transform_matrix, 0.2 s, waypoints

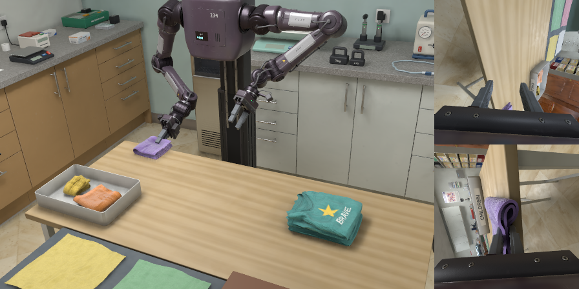R 409 -128 17, 92 -4 -38, -38 2 -92, 10. L 360 229 159, 72 -20 -67, 64 -18 75, 50. Base. Camera 1886 1013 985, -76 -44 -47, -47 88 -5
right matrix: -0.042 -0.382 0.923 0.409 -0.999 0.016 -0.039 -0.128 0.001 -0.924 -0.382 0.017; gripper: 0.010
left matrix: 0.263 0.643 0.719 0.360 0.965 -0.177 -0.195 0.229 0.002 0.745 -0.667 0.159; gripper: 0.050
base: 0.000 0.000 0.000

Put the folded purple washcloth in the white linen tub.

right matrix: -0.042 -0.378 0.925 0.409 -0.999 0.021 -0.037 -0.128 -0.006 -0.926 -0.378 0.018; gripper: 0.007
left matrix: 0.263 0.643 0.719 0.360 0.965 -0.177 -0.195 0.229 0.002 0.745 -0.667 0.158
base: 0.000 0.000 0.001
